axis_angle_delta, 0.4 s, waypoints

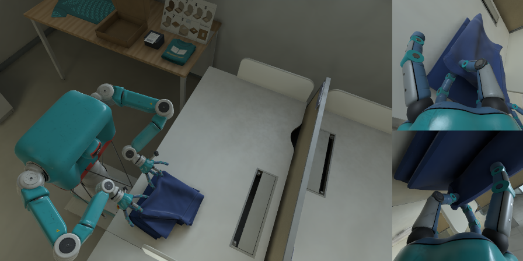R 470 -135 82, 80 1 -59, 59 0 81, 1, tips 0 -4 119, 75 0 122, 0 10 119, -76 0 121. L 471 75 83, 81 2 -59, 59 0 81, 0, tips 0 11 121, 75 0 122, 0 -2 117, -76 0 122. Base. Camera 792 -393 1392, -17 52 -84, 91 41 7

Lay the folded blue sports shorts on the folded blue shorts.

right position: -1.7 0.1 -1.4; rotation: 0.02 1.00 0.01 2.2; gripper: 0.0; thumb: 0.0 2.3 -2.1; index: 0.0 0.0 0.0; middle: 0.0 -3.1 -3.0; ring: 0.0 0.0 0.0
left position: -1.6 0.2 -1.4; rotation: -0.03 1.00 -0.01 2.2; gripper: 0.0; thumb: 0.0 -2.5 -2.0; index: 0.0 0.0 0.0; middle: 0.0 2.9 -2.9; ring: 0.1 0.0 0.0
base: 0.0 0.0 0.1
